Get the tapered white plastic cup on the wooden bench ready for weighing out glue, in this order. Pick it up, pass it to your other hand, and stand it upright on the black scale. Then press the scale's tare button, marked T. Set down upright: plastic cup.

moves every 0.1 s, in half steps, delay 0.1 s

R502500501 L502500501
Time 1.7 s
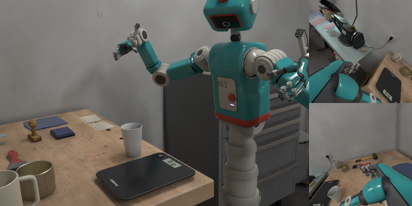C514 R470523529522539411403508479063t510492581i514570582m503570583r492570580l481569568e506553577 L566536418409538518501460591063t510508581i514431582m503430583r492430580l481431568e619561447

Rt500499500i500502500
Rt500495498i500507497m500504498r500502499
R503498502t500489494i500513493m500510495r500507496l500504498
Rt500486490i500516489m500514491r500513492l499507495
Rt499488490i500512490m500513490r500514491l499512490 L503498502
Rm500509493l498512488
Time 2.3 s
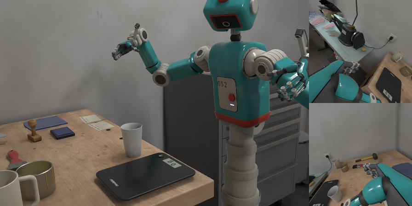C514 R470523529522539411403508479063t510480574i514582576m503581576r492579575l481573565e506553577 L566536418409538518501460591063t510508581i514431582m503430583r492430580l481431568e619561447

Rt500497497i500503496r500506495
hold
Rt501500500i500499501m500499501r500499500l500500499
R503508490502500501500t501505506i500488509m500488509r500488508l502490510 L485504506497504500500
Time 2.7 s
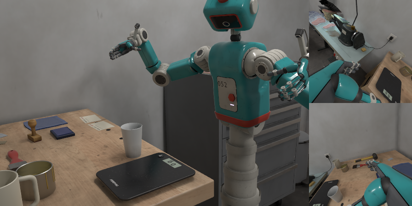C514 R470523529522539411403508479063t509476570i514587570m502588571r492587569l480582555e506553577 L567536418409538518501460591063t510508581i514431582m503430583r492430580l481431568e619561447

R504520471506502502500t500511509l502489510 L458510513493510502500
R506532452512502504500i500488508m500488508r500489508l501493506 L434518518489516504500
R508540439514504505500t500508504r500496503l500496503 L418522523488520506500
R509544434514504505500t500505502i500496502r500497502 L411524526487520508500
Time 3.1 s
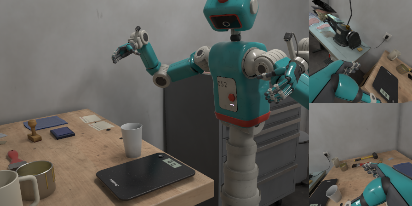C514 R471528521520545413402507481063t510485578i514575580m503575581r492575578l482572565e506555575 L556539421410537524510465593063t510508581i514431582m503430583r492430580l481431568e617562446

R509546432516504505500t501503501 L408524526485522506500
R510548430516504505500t501502501 L407524528485522506500
R510546430515504506500t500501501 L407524528485522506500
R510546430515504506500 L407524528485522506500
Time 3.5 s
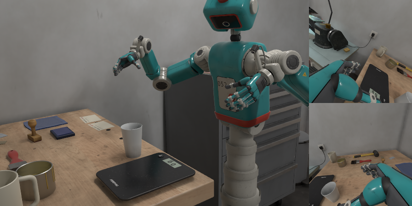C514 R473538506516555418401506485063t511490580i514572581m503573582r492573579l481571566e504558568 L536544427413536534526475593063t510508581i514431582m503430583r492430580l481431568e613557441

R508546429516504505500t499500500 L408526526485522506500e444480468
R508546433516504505500 L409526524485520506500e422518481
R508544436514504505500 L408524526485522506500
R508540443514504505500 L412520527486522505500
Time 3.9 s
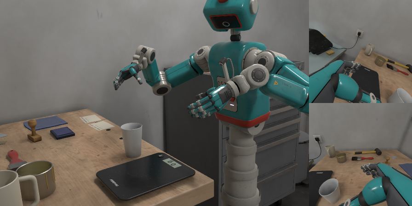C514 R474549491511565425401503488063t510490580i514572581m503573582r492573579l481571566e502561557 L516550432418537544542486590063t510508581i514431582m503430583r492430580l481431568e599558436

R508534449512502504500 L421518526486518505500
R506530455509502504500 L430516523489516504500
R506526462509502504500 L440514520490514503500
R507522468508502503500 L452512517492512504500
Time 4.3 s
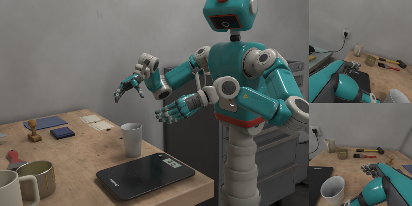C514 R475557480507571430400501490063t510490580i514572581m503573582r492573579l481571566e503562548 L499554436423538551554495584063t510508581i514431582m503430583r492430580l481431568e583563438

R505518474506502502500 L462510514493508502500
R503512482 L476506509496506502500
hold
R502500501500500500500
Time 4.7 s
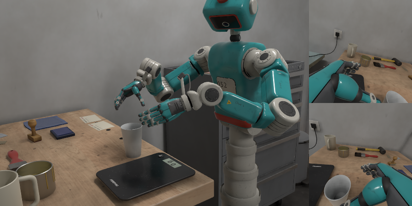C514 R475560475506574433400500491063t510490580i514572581m503573582r492573579l481571566e503563544 L492556438426539554559500581063t510508581i514431582m503430583r492430580l481431568e578563440

hold
hold
L500498503
R503498502
hold
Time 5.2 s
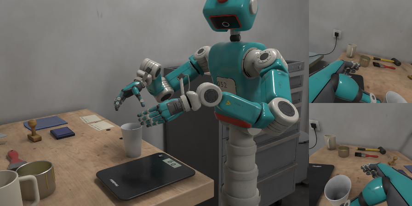C514 R475560475506574433400500491063t510490580i514572581m503573582r492573579l481571566e503563544 L491556438426539554559500581063t510508581i514431582m503430583r492430580l481431568e578563440

R504498505
hold
hold
R501502498
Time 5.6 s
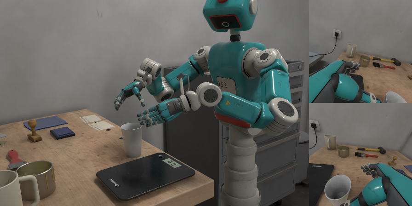C514 R476560475506574433400500491063t510490580i514572581m503573582r492573579l481571566e503563545 L491556438426539554559500581063t510508581i514431582m503430583r492430580l481431568e578563440

R504516485
R504532471
R506540465
R506538465
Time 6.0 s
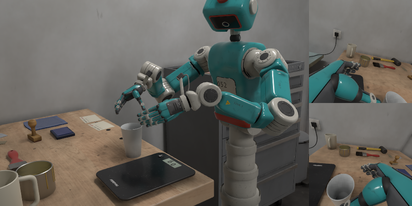C514 R476565471506574433400500491063t510490580i514572581m503573582r492573579l481571566e505565541 L491556438426539554559500581063t510508581i514431582m503430583r492430580l481431568e578563440

R504534471
R504530475
R504522481
R504516485
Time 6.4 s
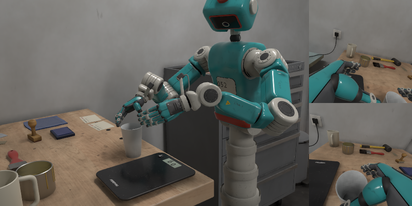C514 R477572464506574433400500491063t510490580i514572581m503573582r492573579l481571566e507567537 L491556438426539554559500581063t510508581i514431582m503430583r492430580l481431568e578563440

R503508492
hold
hold
hold
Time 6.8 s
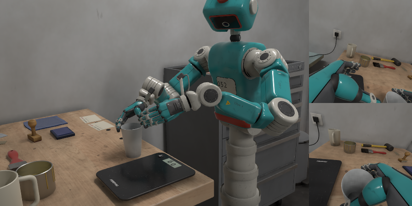C514 R477574462506574433400500491063t510490580i514572581m503573582r492573579l481571566e508567536 L491556438426539554559500581063t510508581i514431582m503430583r492430580l481431568e578563440

hold
Rt500505502i500495502m500494501r500495501l500496503
hold
Rt500505502m500495501
Rt500504501i500495501m500494501r500493501l500498501
Rt500499499i500499500m500495500
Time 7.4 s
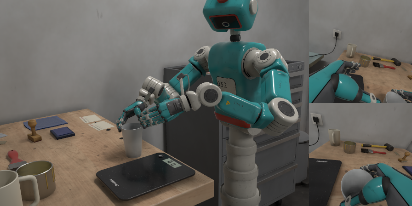C514 R477574462506574433400500491063t510493582i514568583m503567583r492567580l481566569e508567536 L492556438426539554559500581063t510508581i514431582m503430583r492430580l481431568e578563440

Rt500502501m500501500r500494500l500497501
Rt500509502i500498501m500501500l501496502
Rt500510503i500496501m500499500r500499500
Rt500510502i500495501
